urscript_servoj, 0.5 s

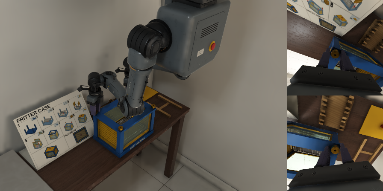R joints 8 -1 -11 81 -70 -90 -124, 410 -102 217, 0 0 -100, 41 -91 0, 34. L joints 5 -1 -23 85 72 -91 145, 410 178 216, 0 0 -100, 25 -97 0, 34. Torso joints 775. Base. Camera -546 985 1195, 50 -65 -57, -76 -65 7
servoj([0.1462, -0.0242, -0.1881, 1.4207, -1.2196, -1.5676, -2.1582]) # right
rq_move(162) # right
servoj([0.0864, -0.0172, -0.3992, 1.4904, 1.2621, -1.5891, 2.5323]) # left
rq_move(163) # left
set_torso([0.775])
set_base([0.000, 0.000, 0.0000])

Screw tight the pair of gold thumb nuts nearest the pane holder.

servoj([0.1426, -0.0264, -0.1851, 1.4243, -1.2084, -1.5705, -2.1381]) # right
rq_move(208) # right
servoj([0.0827, -0.0131, -0.3970, 1.4962, 1.2341, -1.5924, 2.5258]) # left
rq_move(212) # left
set_base([0.000, 0.000, -0.0001])
